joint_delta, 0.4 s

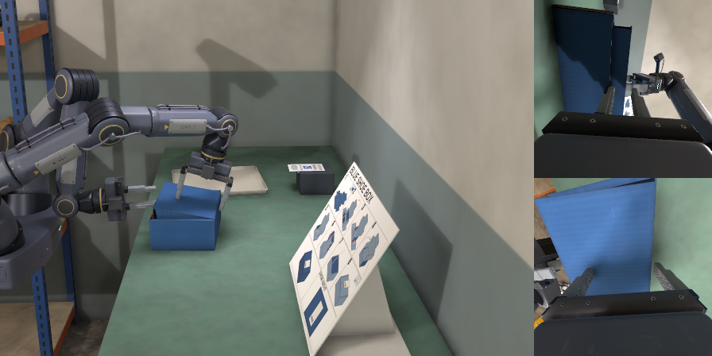R joints -19 70 10 37 -20 97 -57, 573 7 901, -28 2 -96, 96 -7 -28, 110. L joints -49 69 -6 130 53 -101 88, 442 23 909, 100 9 4, -4 0 100, 30. Torso joints 461. Base. Camera 641 -1709 1517, 6 95 -31, 100 -6 0

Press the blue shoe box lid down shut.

R500500500501500498501501 L508495488486483517489500
